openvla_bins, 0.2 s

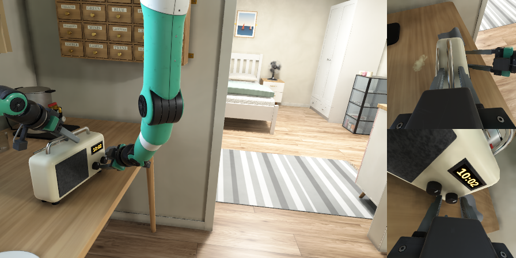R -320 115 921, -68 17 72, 24 -86 44, 41. L -397 31 813, 17 40 90, 96 15 -24, 29. Base. Camera 494, 6 -94 -33

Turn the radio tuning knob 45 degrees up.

128 128 128 128 128 128 3 128 128 128 128 128 127 1 128 128 128
